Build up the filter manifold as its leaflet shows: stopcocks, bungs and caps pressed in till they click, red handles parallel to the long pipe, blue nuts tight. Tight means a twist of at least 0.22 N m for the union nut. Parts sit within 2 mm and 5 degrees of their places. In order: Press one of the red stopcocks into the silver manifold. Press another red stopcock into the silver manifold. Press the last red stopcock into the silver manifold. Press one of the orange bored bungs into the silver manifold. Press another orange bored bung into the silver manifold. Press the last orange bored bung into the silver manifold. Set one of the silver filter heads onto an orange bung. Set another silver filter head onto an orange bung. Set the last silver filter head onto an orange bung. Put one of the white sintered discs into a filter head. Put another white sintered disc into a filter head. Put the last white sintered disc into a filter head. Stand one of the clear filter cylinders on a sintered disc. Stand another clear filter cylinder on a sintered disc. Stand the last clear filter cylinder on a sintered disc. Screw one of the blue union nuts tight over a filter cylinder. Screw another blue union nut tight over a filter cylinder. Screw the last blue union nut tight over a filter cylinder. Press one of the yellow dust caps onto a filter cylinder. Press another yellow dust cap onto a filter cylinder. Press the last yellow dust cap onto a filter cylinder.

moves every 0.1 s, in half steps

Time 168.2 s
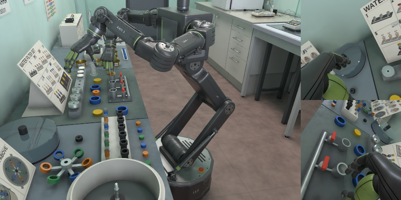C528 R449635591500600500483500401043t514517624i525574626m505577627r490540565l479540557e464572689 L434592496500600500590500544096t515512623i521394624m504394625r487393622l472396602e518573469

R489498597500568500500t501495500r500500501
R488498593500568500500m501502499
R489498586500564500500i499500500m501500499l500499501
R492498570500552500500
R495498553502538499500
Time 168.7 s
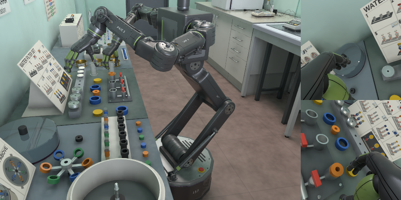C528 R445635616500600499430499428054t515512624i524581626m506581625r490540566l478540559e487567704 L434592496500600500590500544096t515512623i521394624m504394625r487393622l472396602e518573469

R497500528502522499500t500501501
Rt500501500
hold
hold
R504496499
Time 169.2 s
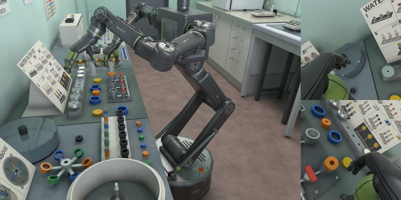C528 R444636619500600500424500435053t515513624i524581626m506581625r490540566l478539559e489566705 L434592496500600500590500544096t515512623i521394624m504394625r487393622l472396602e518573469

hold
hold
hold
hold
hold
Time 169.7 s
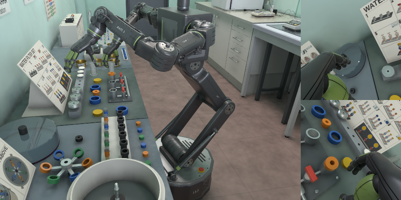C528 R445635619500600500424500435053t515513624i524581626m506581625r490540566l478539559e489566705 L434592496500600500590500544096t515512623i521394624m504394625r487393622l472396602e518573469

hold
hold
hold
hold
hold
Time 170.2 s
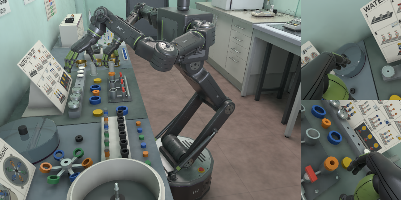C528 R445635619500600500424500435053t515513624i524581626m506581625r490540566l478539559e489566705 L434592496500600500590500544096t515512623i521394624m504394625r487393622l472396602e518573469

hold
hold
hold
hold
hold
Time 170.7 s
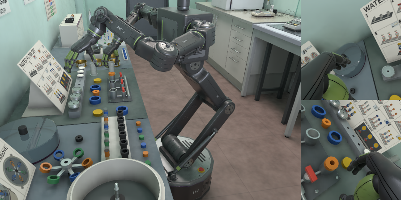C528 R445635619500600500424500435053t515513624i524581626m506581625r490540566l478539559e489566705 L434592496500600500590500544096t515512623i521394624m504394625r487393622l472396602e518573469

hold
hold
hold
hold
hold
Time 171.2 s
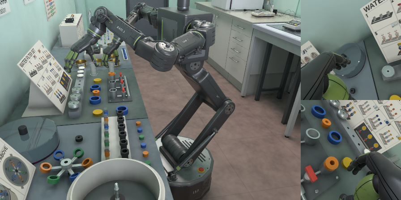C528 R445635619500600500424500435053t515513624i524581626m506581625r490540566l478539559e489566705 L434592496500600500590500544096t515512623i521394624m504394625r487393622l472396602e518573469

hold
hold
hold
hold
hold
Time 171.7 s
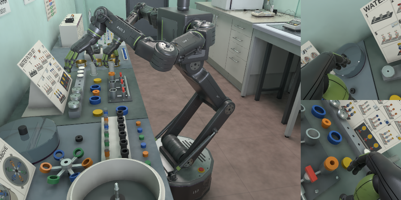C528 R445635619500600500424500435053t515513624i524581626m506581625r490540566l478539559e489566705 L434592496500600500590500544096t515512623i521394624m504394625r487393622l472396602e518573469

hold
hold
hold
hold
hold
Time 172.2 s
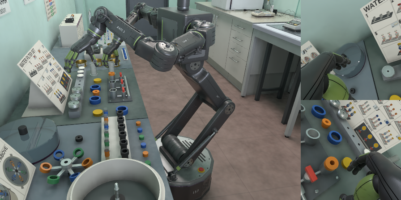C528 R445635619500600500424500435053t515513624i524581626m506581625r490540566l478539559e489566705 L434592496500600500590500544096t515512623i521394624m504394625r487393622l472396602e518573469

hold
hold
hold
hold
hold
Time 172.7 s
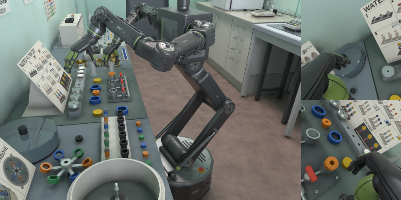C528 R445635619500600500424500435053t515513624i524581626m506581625r490540566l478539559e489566705 L434592496500600500590500544096t515512623i521394624m504394625r487393622l472396602e518573469

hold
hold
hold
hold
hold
